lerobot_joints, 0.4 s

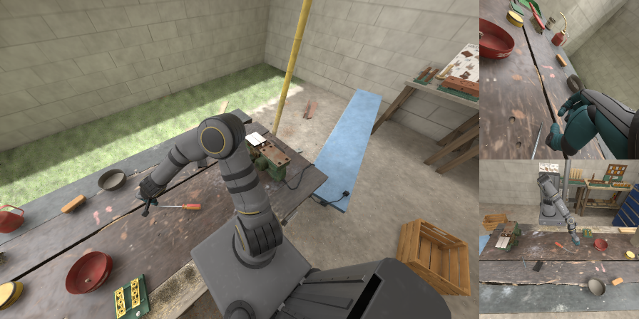R joints 16 35 50 119 -92 19 73, 446 233 919, -3 -2 -100, 85 53 -3, 8, tips 14 25 90, 15 54 92, 5 37 62. Torso joints 593. Base. Head -38 52. Camera -1 112 1559, 49 -39 -78, -62 -78 0
{"j1.pos": 16.2, "j2.pos": 35.3, "j3.pos": 50.2, "j4.pos": 118.9, "j5.pos": -91.7, "j6.pos": 19.1, "j7.pos": 72.9, "grip.pos": 10, "thumb_x.pos": 14.4, "thumb_y.pos": 24.7, "thumb_z.pos": 90.1, "index_x.pos": 14.8, "index_y.pos": 54.1, "index_z.pos": 91.5, "middle_x.pos": 5.3, "middle_y.pos": 36.8, "middle_z.pos": 62.3, "t1.pos": 593.5, "forward.pos": 0.0, "left.pos": 0.0, "turn_left.pos": 0.0, "pan.pos": -38.3, "tilt.pos": 51.5}

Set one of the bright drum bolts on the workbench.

{"j1.pos": 36.0, "j2.pos": 32.4, "j3.pos": 51.5, "j4.pos": 117.8, "j5.pos": -75.8, "j6.pos": 18.8, "j7.pos": 55.6, "grip.pos": 10, "thumb_x.pos": 14.4, "thumb_y.pos": 24.8, "thumb_z.pos": 90.1, "index_x.pos": 15.3, "index_y.pos": 53.5, "index_z.pos": 91.4, "middle_x.pos": 5.2, "middle_y.pos": 36.9, "middle_z.pos": 61.9, "t1.pos": 593.3, "forward.pos": 0.1, "left.pos": 0.0, "turn_left.pos": 0.0, "pan.pos": -38.2, "tilt.pos": 51.5}
